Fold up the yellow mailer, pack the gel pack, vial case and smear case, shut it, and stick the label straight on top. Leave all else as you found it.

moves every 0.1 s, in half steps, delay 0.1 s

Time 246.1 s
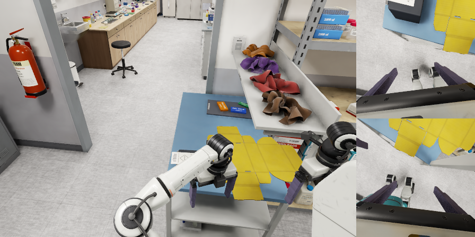C535 R613651356500600500596500529128e685594336 L535670363500600500596500529128e478619317

hold
E508501
E530503
E561507
E594510
E621513
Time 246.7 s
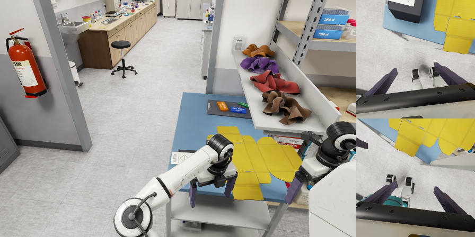C535 R613651356500600500596500529128e685594336 L535670363500600500596500529128e478619317

E638515
E645516
E639516
E623514
E596511
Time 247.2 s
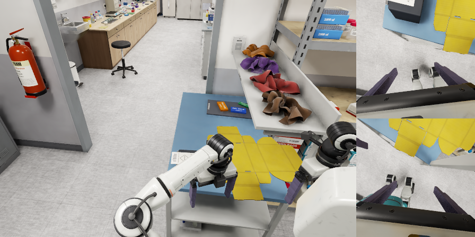C535 R613651356500600500596500529128e685594336 L535670363500600500596500529128e478619317

E561507
hold
hold
hold
hold
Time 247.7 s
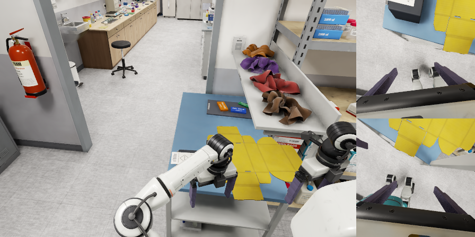C535 R613651356500600500596500529128e685594336 L535670363500600500596500529128e478619317

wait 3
R500496500 L500496500
R500484500e500484500 L500484500e500484500
R500470500e500468500 L500470500e500468500
R500458500e500458500 L500458500e500458500
R500450500e498456498 L500450500e502456500
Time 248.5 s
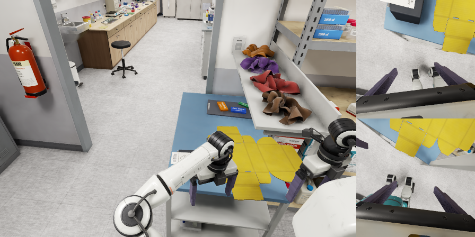C535 R613648356500600500596500529128e685590336 L535666363500600500596500529128e478615317

R500450500e498458498 L500450500e502456500
R500458500e500460500 L500458500e500460500
R500462500e500460500 L500462500e500460500
R500462500e500460500 L500462500e500460500
R500462500e500460500 L500462500e500462500
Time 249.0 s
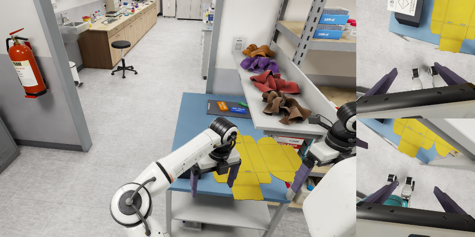C535 R613635356500600500596500529128e684578336 L535654363500600500596500529128e479603317

R500460500e500460500 L500460500e500462500
R500462500e500460500 L500462500e500460500
R500462500e500460500 L500462500e500460500
R500462500e500460502 L500462500e500460500
R500466500e502462502 L500466500e498462500
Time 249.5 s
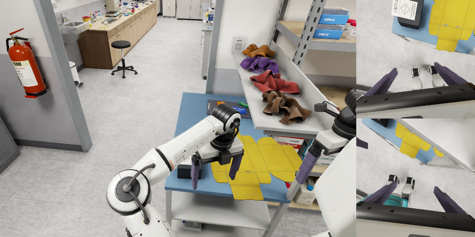C535 R613623356500600500596500529128e684565336 L535641363500600500596500529128e479590317

R500480500e502470502 L500480500e498472500
R500494500e500488502
L500500500
hold
hold
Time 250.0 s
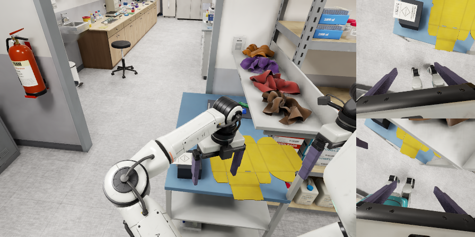C535 R613620356500600500596500529128e685561336 L535638363500600500596500529128e478587317

hold
E497501
E480506
E451515
E417525
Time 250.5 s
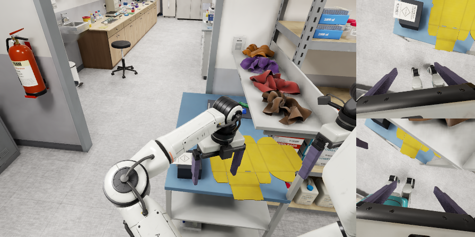C535 R613619356500600500596500529128e685561336 L535638363500600500596500529128e478587317

E387535
E367541
E357544
E360543
E376539
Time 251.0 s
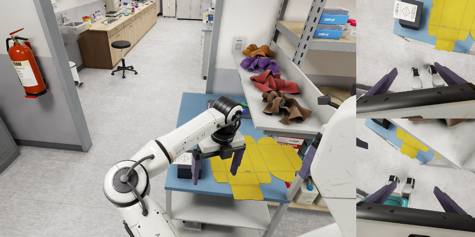C535 R613619356500600500596500529128e685561336 L535638363500600500596500529128e478586317

E403530
E438519
hold
hold
hold
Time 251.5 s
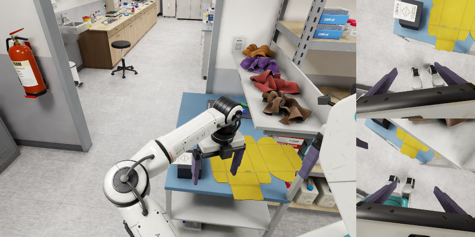C535 R613619356500600500596500529128e685561336 L535638363500600500596500529128e478586317

hold
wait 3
B499500503
B497500511
B494500521
B490500531
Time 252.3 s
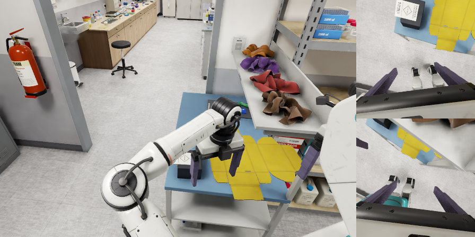C535 R610619356500600500595500532128e683561338 L532638360500600500595500532128e477586312

B487500540
L499498497 B485499548
R498500499 B483499556
B481499563
R498498499 L498500499 B479499568
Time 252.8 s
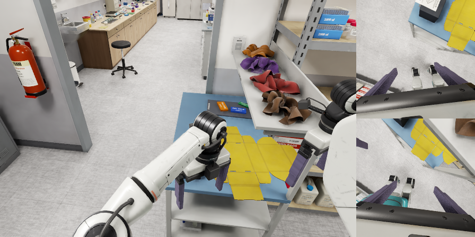C535 R598619351500600500588500548128e674561345 L520638343500600500588500548128e474586289

B478498572
B477498576
B476498578
B476498579
R500500500 B476498578
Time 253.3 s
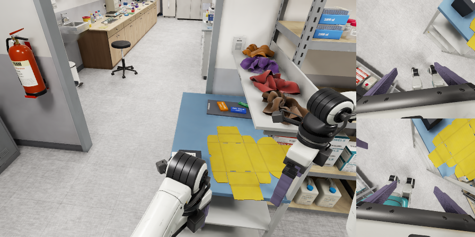C535 R576619337501600500569500573128e648561356 L505638305500600500568500573128e479587236

B476499576
B477499573
B479499569
B481498564
B483499558
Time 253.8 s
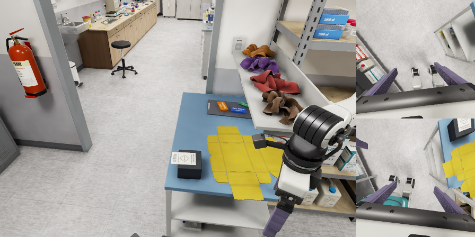C535 R563619322500600500548500588128e630561358 L503638273500600500548500588128e493587203

B485499550
B487500542
R501500502 L501500502 B490500533
B493500524
B496500514
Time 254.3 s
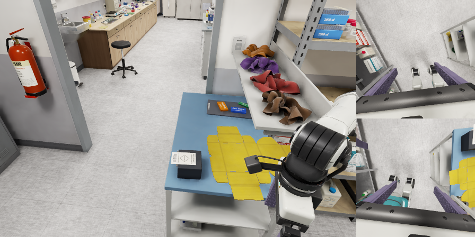C535 R557619311500600500533500594128e616561357 L506638252500600500533500594128e509587180

R501502502 L499500503
B504500499
B510500498
R498500501 B517500498
B523500498
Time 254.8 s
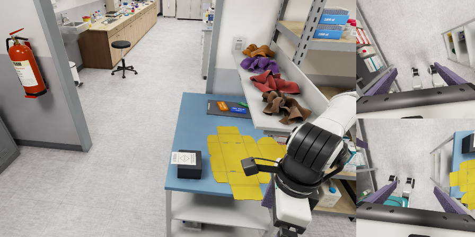C535 R553619311500600500532500595128e611561358 L502638252500600500532500595128e508586179

B530500497
B535500497
B541500496
B546499496
B550499495
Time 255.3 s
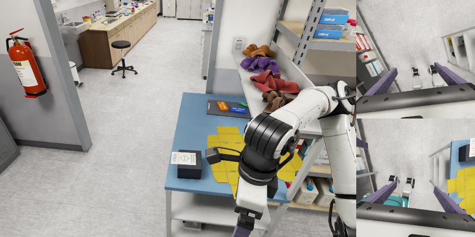C535 R535619319500600500533500594128e593561365 L483638260500600500533500594128e487586187

B554500495
B559500494
B563500494
B565500494
B567499493
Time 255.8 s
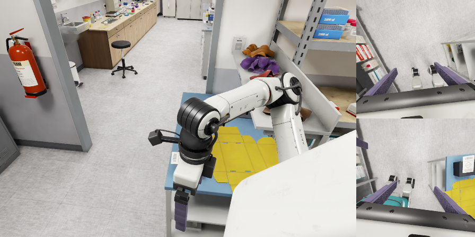C535 R509619330500600500535500594128e571561374 L456638272500600500535500594128e462586197

L502500499 B569499493
B571500493
B572500493
B572499493
B571499493
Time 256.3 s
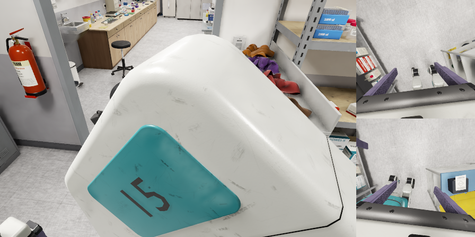C535 R471619347500600500538500593128e531561391 L416638291500600500538500593128e417586218

B570500493
B568500493
B566500493
B564499494
B561499494
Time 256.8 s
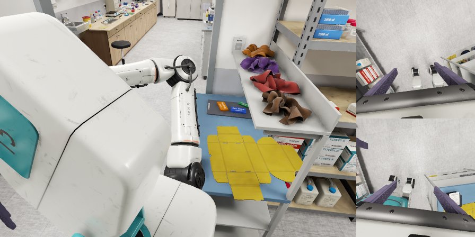C535 R438619363500600500540500592128e500561405 L382638309500600500540500592128e381586235

B557500495
B553500495
B548500495
B543500495
B538500496
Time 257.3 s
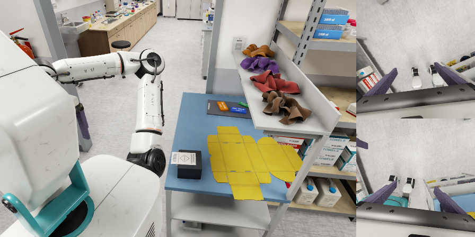C535 R415619375500600500542500591128e480561415 L358638321500600500542500591128e358586247

B532500497
B526500498
B520500498
B514500499
B508500499
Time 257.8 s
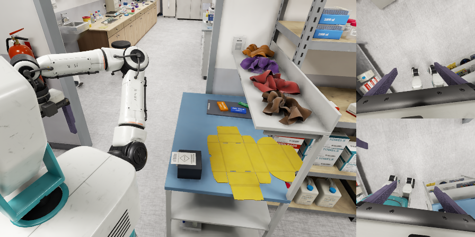C535 R402619382500600500543500590128e465561422 L344638329500600500543500590128e341586256

hold
B504500497
B509500492
B515500488
B520499484
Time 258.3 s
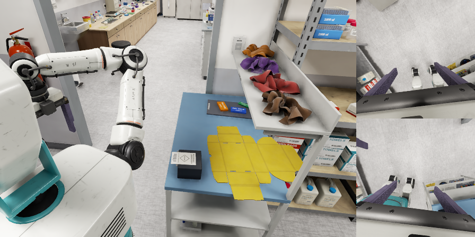C535 R401619384500600500544500590128e464561423 L342638332500600500544500590128e338586258

B526499480
R501500502 L499500503 B530499475
B535499472
B539499468
B543499465
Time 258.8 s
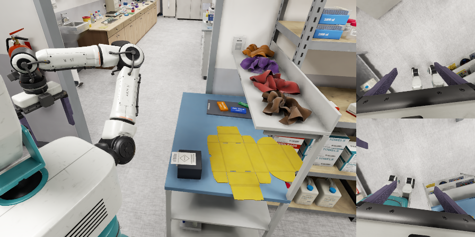C535 R394619396500600500552500585128e461561428 L331638350500600500552500585128e322586275

B547499462
B552498458
B555498455
B558497453
B561497451
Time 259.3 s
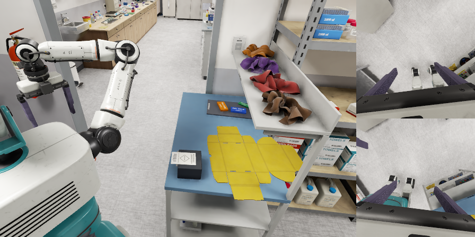C535 R385619418500600500565500576128e456561439 L315638382500600500565500576128e295586308

L501500501 B564497448
B566497446
B568496444
B570496443
B571496442
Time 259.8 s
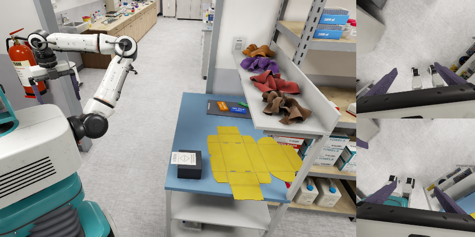C535 R379619448500600500579500561128e453562453 L303638427500600500579500561128e269586358

B572496441
B573496441
B573496441
B573496441
B572496441
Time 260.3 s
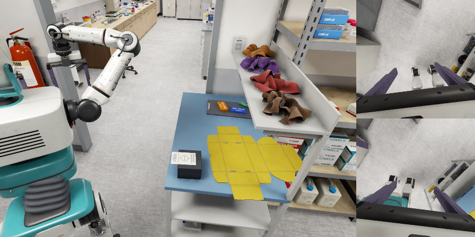C535 R379619482500600500591500541128e453562470 L301638479500600500591500541128e252586419

B571496442
B570496443
B569497444
B567497445
B564497448
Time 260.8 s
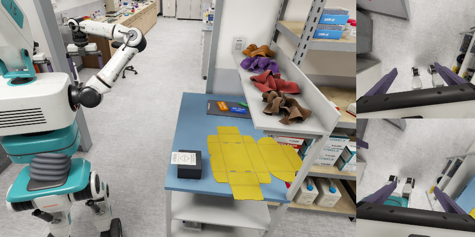C535 R388619517500600500598500518128e457562489 L312638533500600500598500518128e250586493

B561497450
B558497452
B555498455
B552498458
B548498461
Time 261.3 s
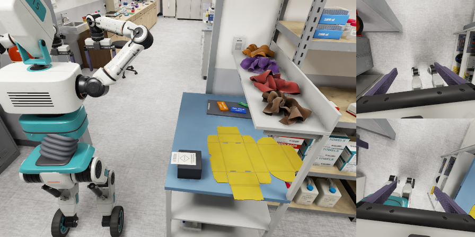C535 R399619539500600500600500502128e462562499 L326638567500600500600500502128e258586533

B544499464
B539499468
L498500498 B535499472
B530499476
B525500479
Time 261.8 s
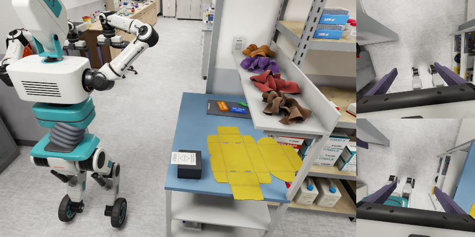C535 R411619555500600500599500488128e468562508 L342638593500600500599500488128e272586573

B521500483
B516500487
B510500492
B505500496
L498498498
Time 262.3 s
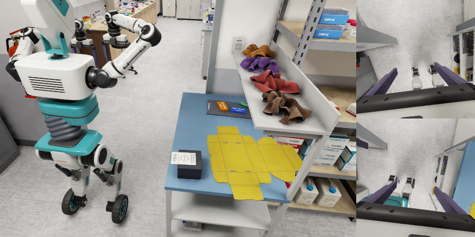C535 R415619560500600500599500484128e470562511 L348638601500600500599500484128e276586584

R498500500
hold
hold
hold
B500500498
B502500493
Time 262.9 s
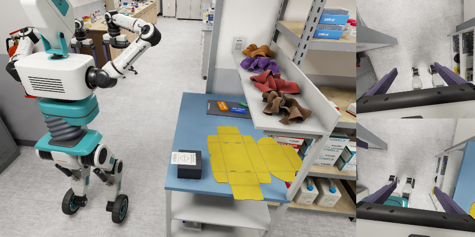C535 R414619560500600500599500484128e470561511 L348638601500600500599500484128e276586584

B504500486
B506500479
B507500473
L502500500 B509500466
B510499460
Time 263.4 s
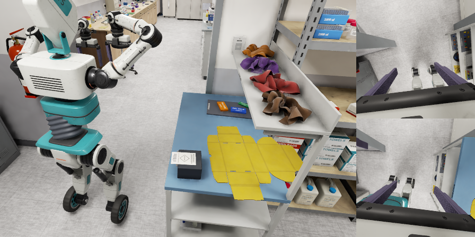C535 R420619558500600500597500476128e472561506 L356638604500600500597500477128e283586591

R502500499 B512499454
B513499448
B515500443
B516499438
B517499434
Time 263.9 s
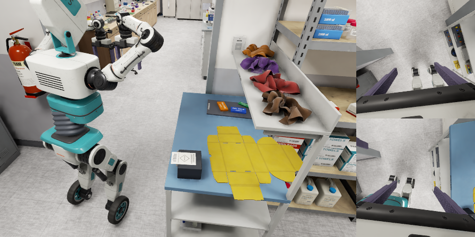C535 R435619549500600500590500456128e474561486 L384638608500600500590500456128e311586613

L502500499 B518499430
L502500499 B519499426
B519498423
R502500499 B520498421
B521499420
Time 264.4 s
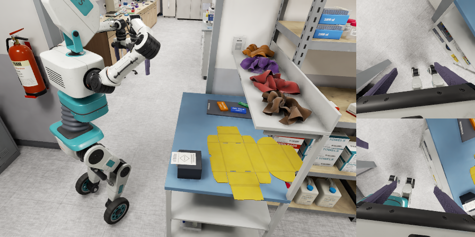C535 R452619533500600500573500432128e471562461 L419638604500600500573500432128e350586629

B521499419
L500500500 B521498418
B521498417
B521498417
B521499419
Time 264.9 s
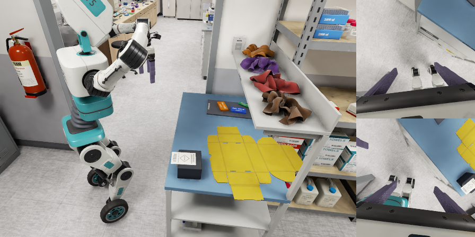C535 R463619513500600500551500414128e462562441 L452638590500600500551500414128e388586634

B521499421
B520499423
B519498425
B518498428
B517499432
